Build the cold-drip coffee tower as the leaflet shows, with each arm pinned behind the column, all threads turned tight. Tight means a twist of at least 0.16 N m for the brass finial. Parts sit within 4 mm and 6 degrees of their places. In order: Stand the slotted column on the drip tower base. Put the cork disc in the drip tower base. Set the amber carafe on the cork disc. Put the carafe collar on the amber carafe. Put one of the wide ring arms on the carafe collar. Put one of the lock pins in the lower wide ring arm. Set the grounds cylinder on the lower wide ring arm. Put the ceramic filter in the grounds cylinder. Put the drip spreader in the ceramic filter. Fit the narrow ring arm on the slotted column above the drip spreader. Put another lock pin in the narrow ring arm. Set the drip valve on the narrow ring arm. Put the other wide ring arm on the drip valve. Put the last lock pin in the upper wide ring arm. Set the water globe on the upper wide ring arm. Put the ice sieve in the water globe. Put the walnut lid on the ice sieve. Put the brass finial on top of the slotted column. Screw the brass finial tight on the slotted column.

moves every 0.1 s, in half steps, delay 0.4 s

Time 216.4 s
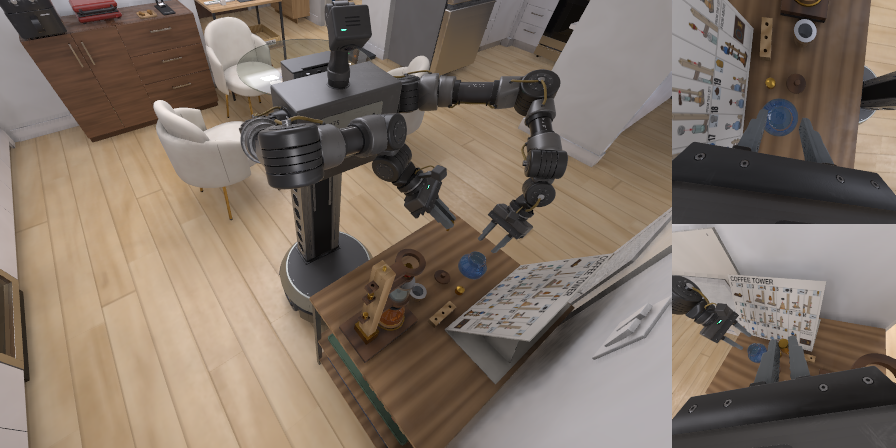C550 R571641373574559466459500409014e481582357 L623697395463591479450500587045e646608469

R424434440502464500500
R422440436500466500500
R420446434500466500500
R422452434500466500500
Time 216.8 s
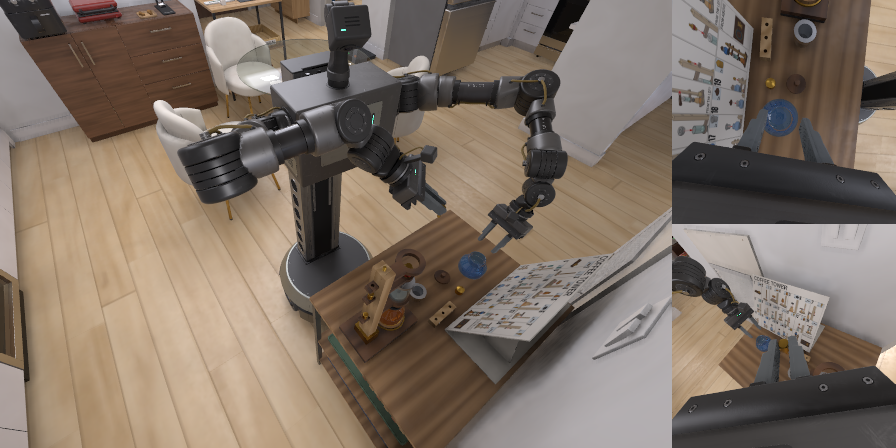C550 R558622366579559486483500402014e452583350 L622697395463591479450500587045e646608469

R420468432500464502500
R420490432500462502500
R426528438500460502500e472512505
R434560446500460500500
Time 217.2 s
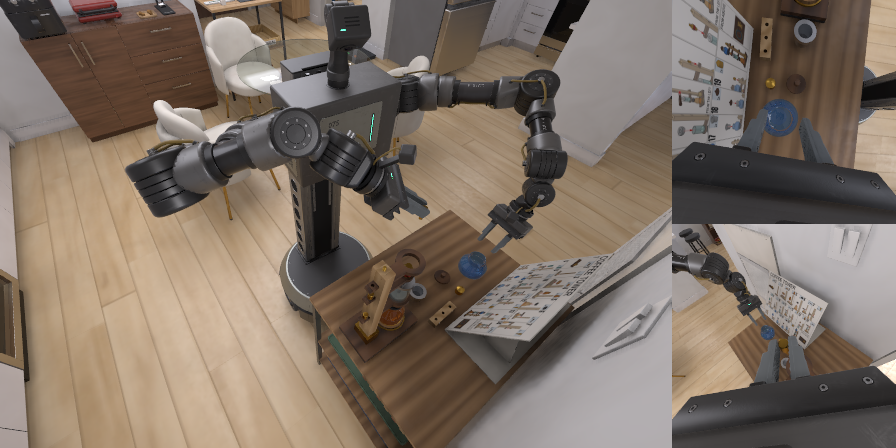C550 R545612355581559503504500400014e429590348 L622697395464591479450500587045e646608469

R449590458500466502500
R463606467500470502500
R471610475498474502500
R477600481498478500500
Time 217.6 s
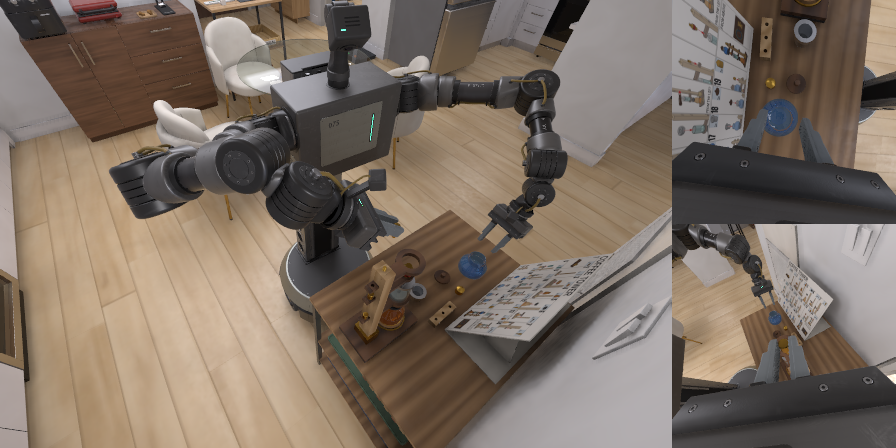C550 R527611340576560527533500406014e420593350 L622697395464591479450500587045e646608469

R488582490498482500500
R500564500500486500500
R514540512
R525522517
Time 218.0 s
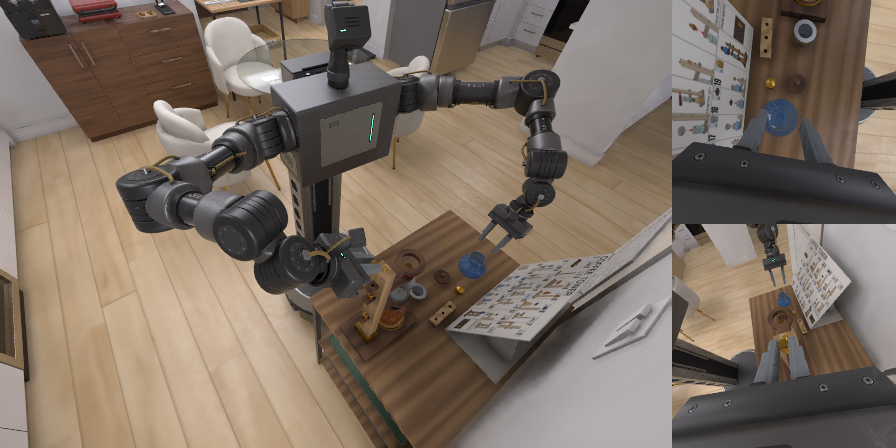C550 R519632333568560541552500414014e420599347 L622697395464591479450500587045e646608469

R518508513
hold
R500498500500500500500
hold
